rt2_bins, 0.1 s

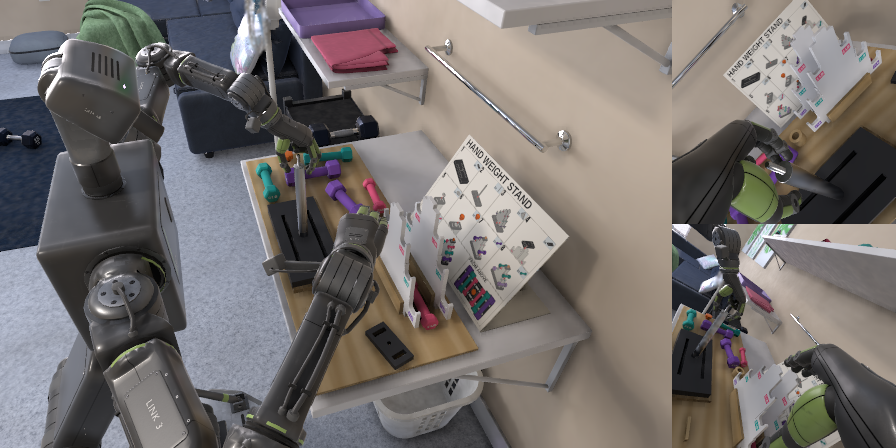R 401 -159 357, 23 41 -88, 42 78 47, 96, tips 15 -12 123, 21 106 124, 4 106 125, -13 107 122, -28 104 102. L 398 250 262, -1 -1 -100, -97 23 1, 35, tips 14 -22 124, 24 -72 125, 6 -72 125, -10 -40 66, -22 -39 59. Base. Camera 196 -733 953, 22 72 -66, 96 -29 -1

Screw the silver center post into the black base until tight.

0 128 128 128 128 128 128 0 128 128 128 128 128 128 128 128 128 128 128 128 128 128 128 128 128 128 128 128 166 159 128 128 128 128 128 128 128 128 128 128 128 128 128 128 128 128 128 128
